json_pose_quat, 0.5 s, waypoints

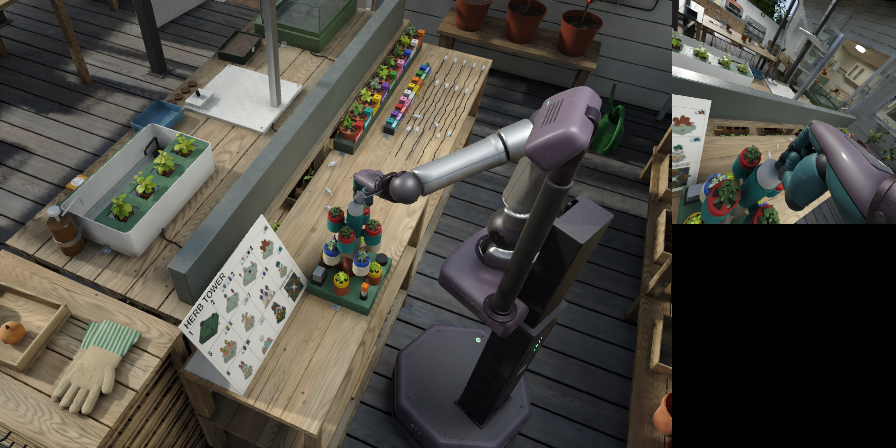R 378 281 382, 24 4 -97, 94 -25 22, 0, tips 21 44 81, 18 46 124, 6 43 75, -10 40 66, -22 39 59. Base. Camera -344 1018 1461, 48 -44 -75, -65 -76 3
{"arm": {"position": [0.378, 0.281, 0.382], "rotation": [0.057, 0.782, 0.611, 0.110], "gripper": 0.000, "thumb": [0.021, 0.044, 0.081], "index": [0.018, 0.046, 0.124], "middle": [0.006, 0.043, 0.075], "ring": [-0.010, 0.040, 0.066], "little": [-0.022, 0.039, 0.059]}, "base": [0.000, 0.000, 0.000]}

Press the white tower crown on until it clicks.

{"arm": {"position": [0.378, 0.280, 0.401], "rotation": [0.056, 0.782, 0.610, 0.110], "thumb": [0.021, 0.044, 0.080], "index": [0.018, 0.047, 0.124], "middle": [0.007, 0.043, 0.075]}}
